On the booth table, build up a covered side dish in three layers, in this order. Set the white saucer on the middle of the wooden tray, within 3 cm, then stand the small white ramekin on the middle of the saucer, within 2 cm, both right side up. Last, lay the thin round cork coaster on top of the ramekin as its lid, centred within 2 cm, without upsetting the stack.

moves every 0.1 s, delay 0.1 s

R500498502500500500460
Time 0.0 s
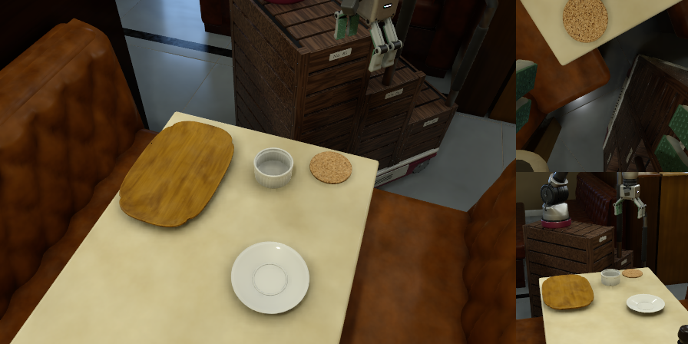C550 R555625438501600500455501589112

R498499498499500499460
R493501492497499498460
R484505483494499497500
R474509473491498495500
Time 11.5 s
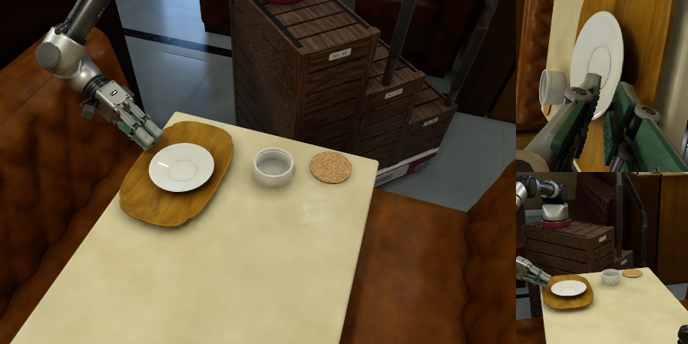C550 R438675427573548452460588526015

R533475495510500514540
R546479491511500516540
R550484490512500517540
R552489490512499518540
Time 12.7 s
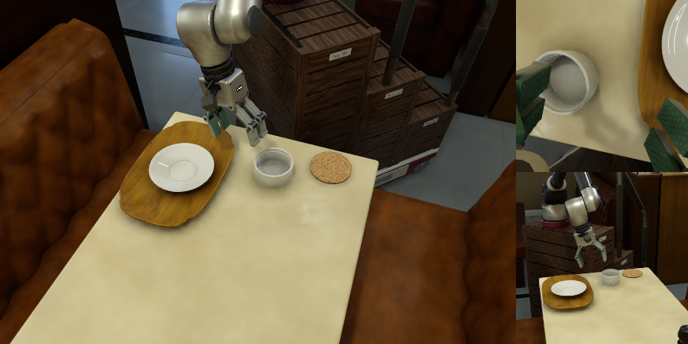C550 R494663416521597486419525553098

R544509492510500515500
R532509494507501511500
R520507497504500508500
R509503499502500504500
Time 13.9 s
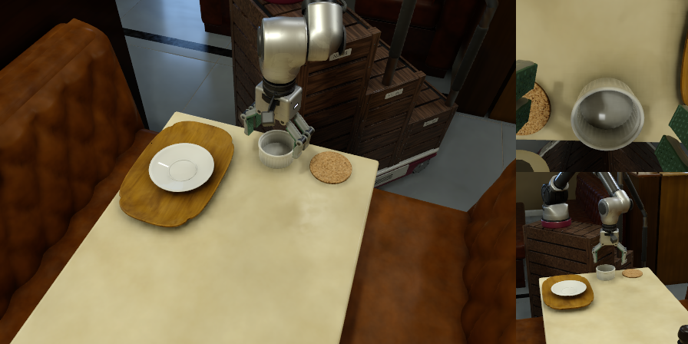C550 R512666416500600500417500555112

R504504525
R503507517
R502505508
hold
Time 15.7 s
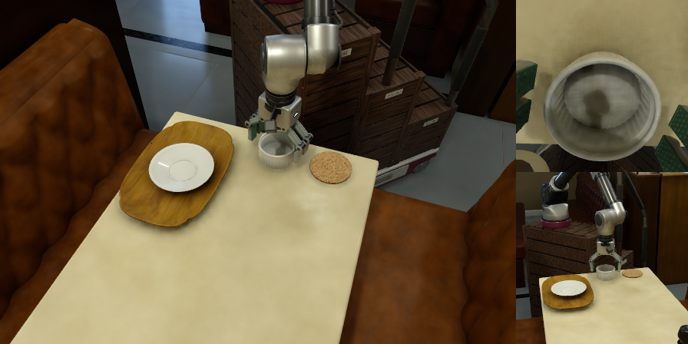C550 R514682426500600500417500555112

R500498501
hold
hold
hold
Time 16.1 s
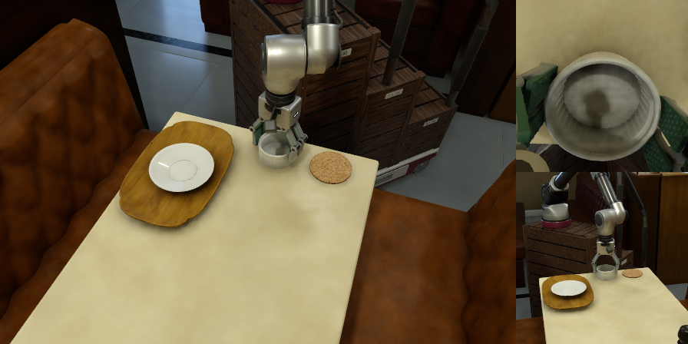C550 R514682426500600500417500555087

R497492500
R491486499
R480477496
R469473494
R459474491
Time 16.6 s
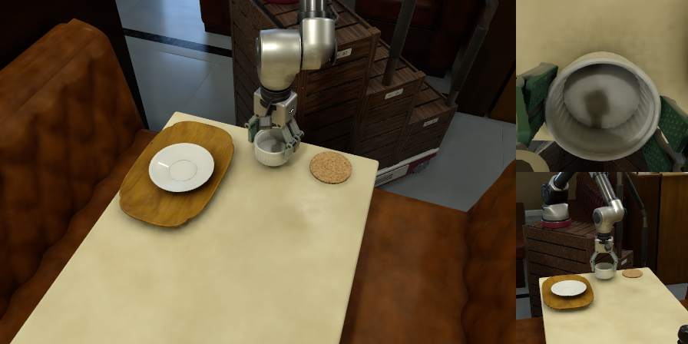C550 R510677425500600500417500555087

R452479490
R448485489
R447489489
R447494489
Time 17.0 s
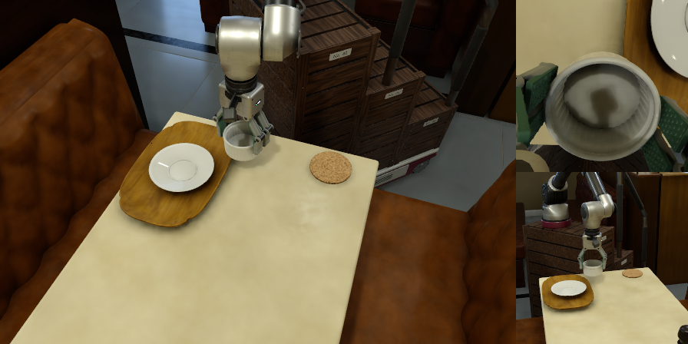C550 R491669420501600500417500555087

R447497489
R449501489
R454505490
R467506493
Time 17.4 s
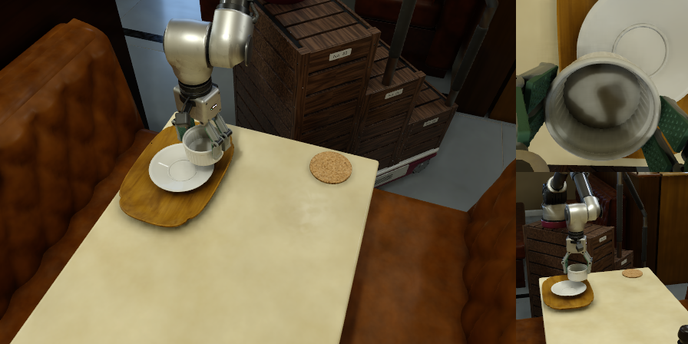C550 R470668415500600501417500555087

R479505496
R491502499
hold
hold
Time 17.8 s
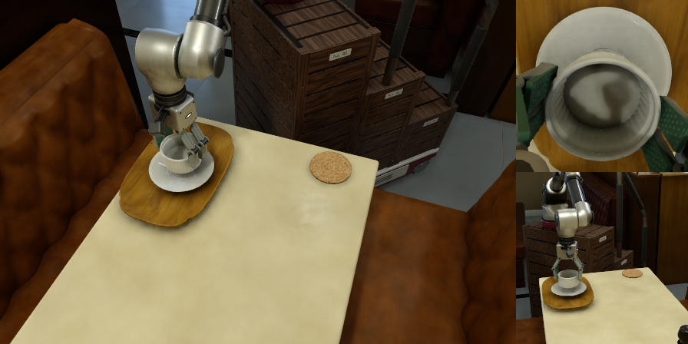C550 R459672413500600501417500555087

hold
R499502498
R498507496
R498512496
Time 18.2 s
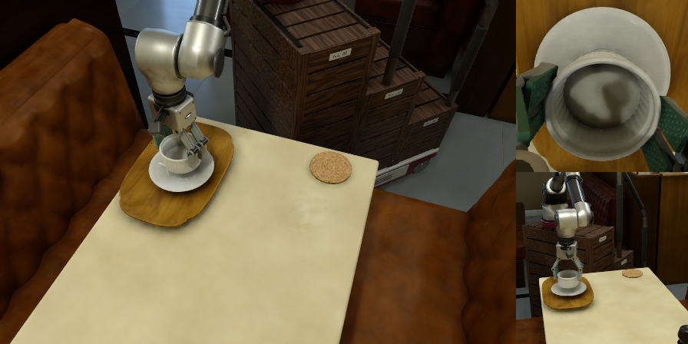C550 R459672412500600500417500555087

R499512497
R499508498
R500505500499500500516
hold
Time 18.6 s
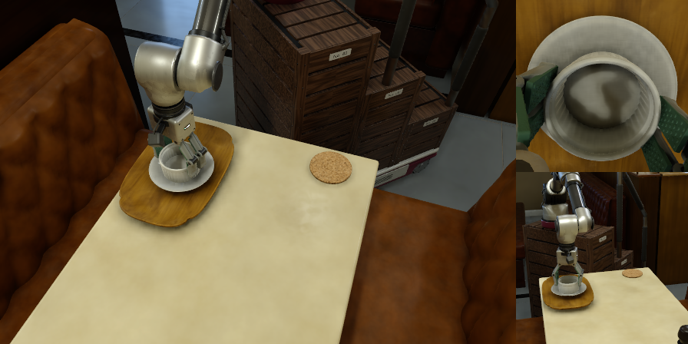C550 R458677410500600500417500555087

R501499502
hold
hold
hold
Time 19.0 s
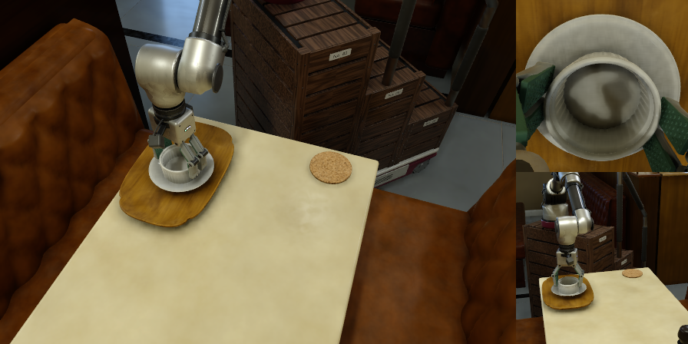C550 R458678411500600500417500555099

hold
hold
R505493501500500500509
R511487501
R523481502
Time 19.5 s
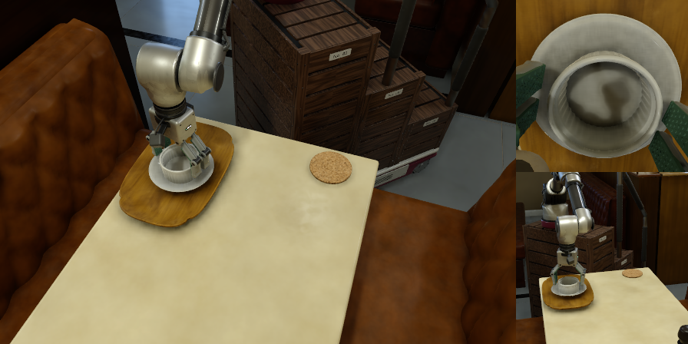C550 R460677410500600500417500555103

R533479504
R544480504
R550485505
R554491505
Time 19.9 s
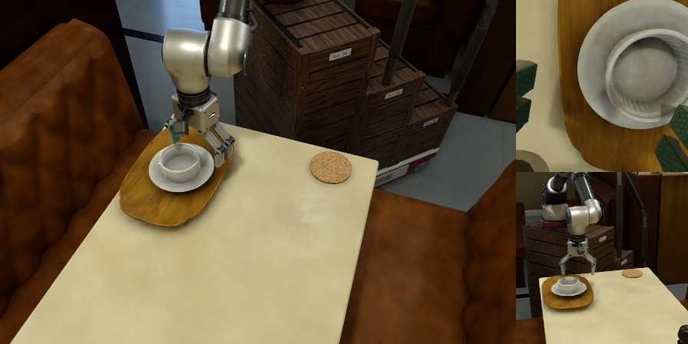C550 R474670412500600500417500555112

R554494505
R554497504
R555500504
R555502505
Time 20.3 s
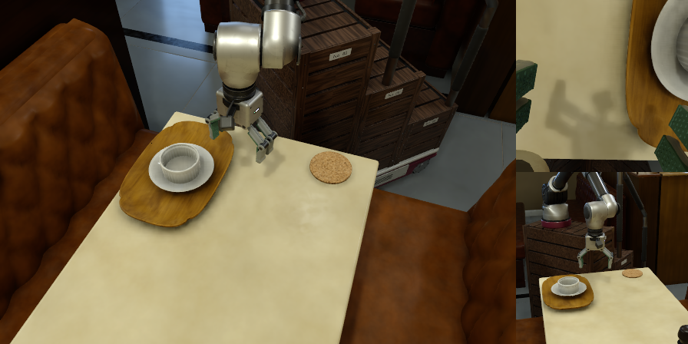C550 R496668413500600500417500555112

R554503505
R554505505
R554507505
R553509504
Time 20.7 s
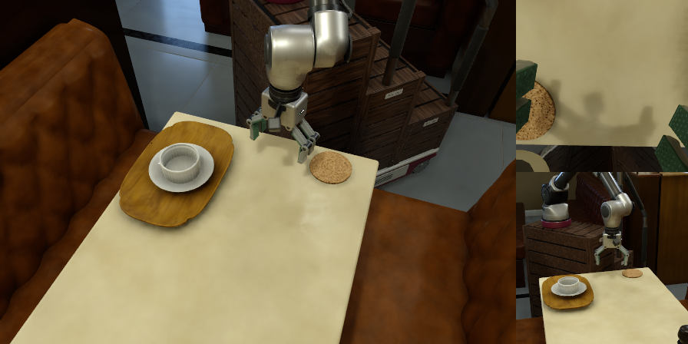C550 R518671415500600500417500555112

R552511504
R548514504
R542516504
R531514503
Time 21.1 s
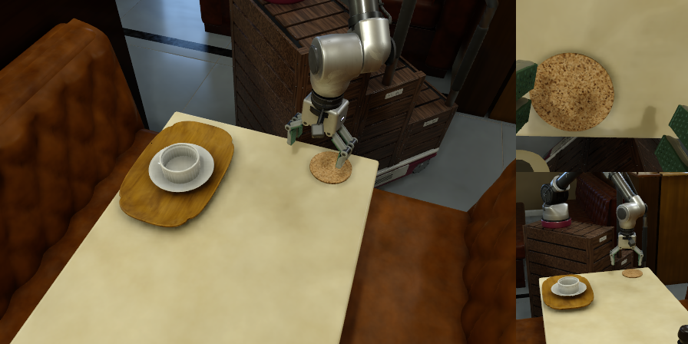C550 R539676417500600500417500555112

R520510503
R509505502
hold
R500498501
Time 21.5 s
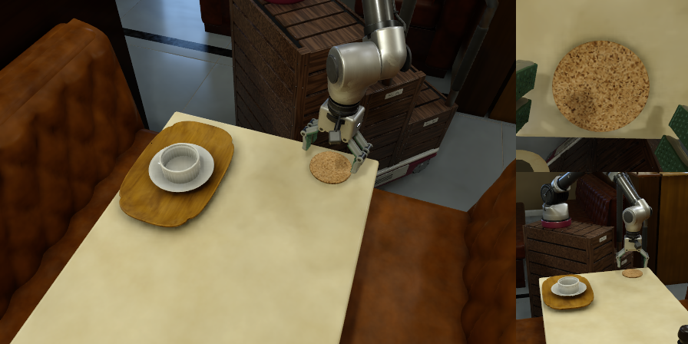C550 R546681417500600500417500555112

hold
hold
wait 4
R500504500
R500510500
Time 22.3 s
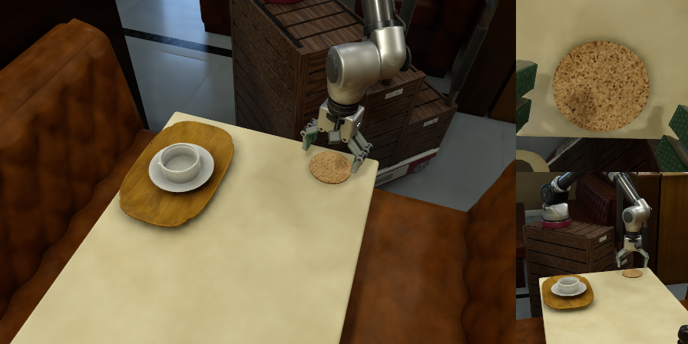C550 R546681417500600500417500555112

R500516499
R500517499
R500513500
R500508501
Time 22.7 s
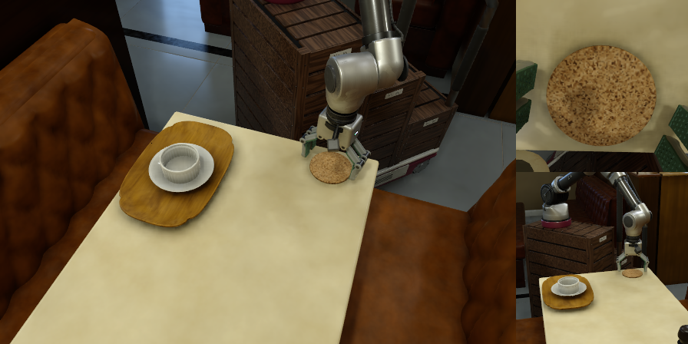C550 R546687417500600500417500555112

hold
hold
R500498501
R500498501500500500480
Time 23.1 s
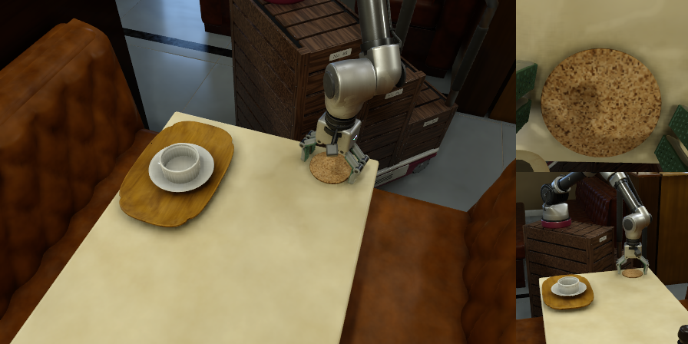C550 R546689417500600500417500555112

hold
hold
hold
hold
hold
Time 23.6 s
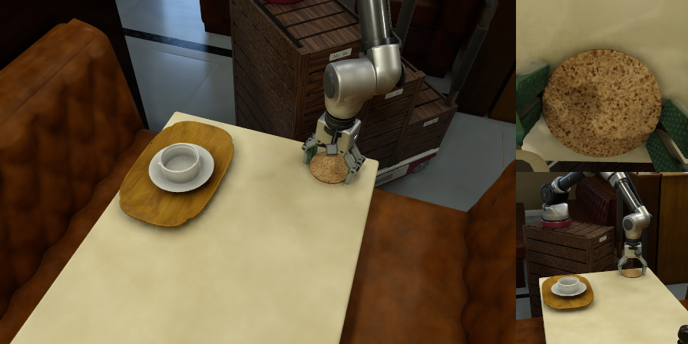C550 R545689417500600500417500555098

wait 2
R496494501
R490487501
R479479500
R469474499
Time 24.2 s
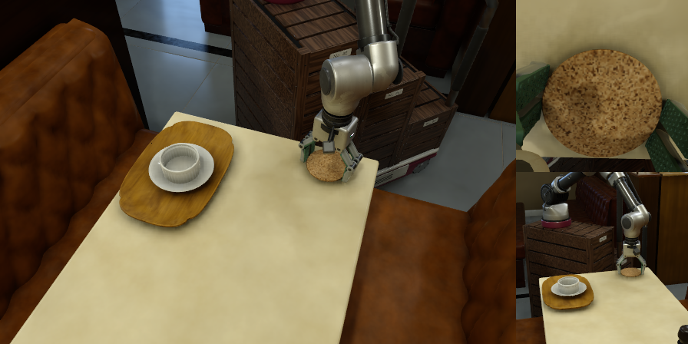C550 R543686417500600500417500555098

R460473498
R454475498
R450479498500500501500
R449482498
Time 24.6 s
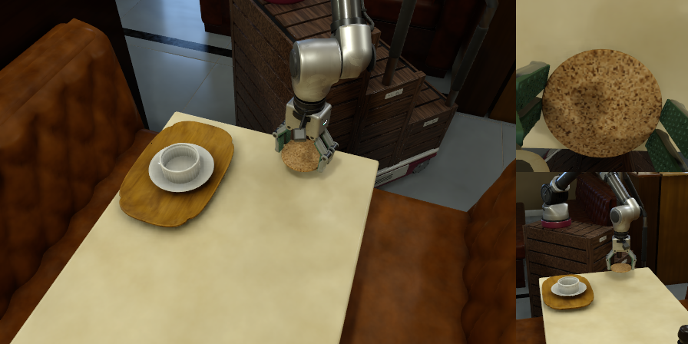C550 R526676415501600500417501555098

R448485498
R448486498
R447487499
R447488498
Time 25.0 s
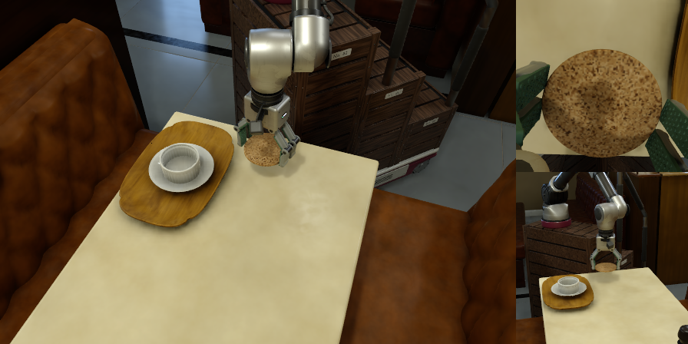C550 R504671414500600500417500555098

R447489498
R447491498
R447492498
R447494498
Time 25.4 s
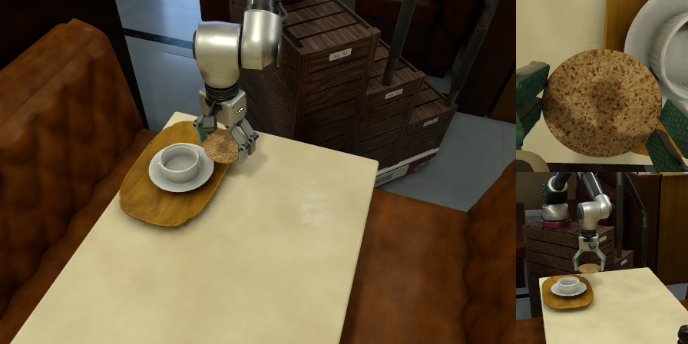C550 R482667412500600500417500555098

R449497498
R454500499
R466502499
R478501500
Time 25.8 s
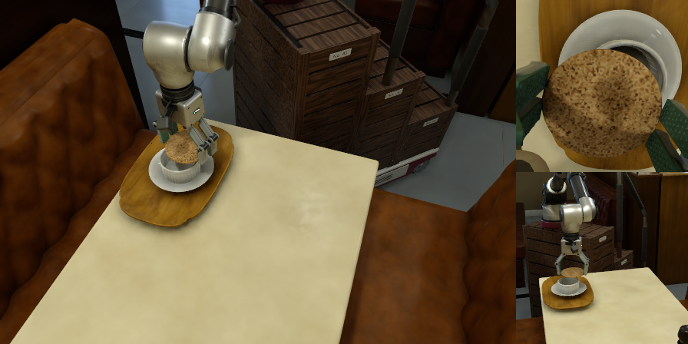C550 R462667411500600500417500555098

R490500500
hold
hold
hold
hold
